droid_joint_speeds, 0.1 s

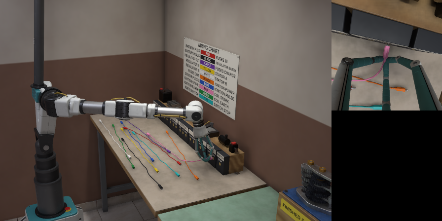R joints 101 47 -112 18 -72 74 -98, 724 -647 55, 20 -12 -97, -38 -93 4, 2, tips 0 -15 198, 3 1 200, -5 0 200. Torso joints 269. Base. Camera -322 -2151 997, 44 83 -34, 88 -47 0

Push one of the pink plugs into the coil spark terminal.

[-0.30, -0.57, 0.10, -1.20, 0.24, 0.19, -0.57, 0.90, 0.000, 0.000, 0.000, 0.000, 0.000, 0.000, 0.000, 0.000, 0.000, 0.000, 0.000, 0.000, 0.00]
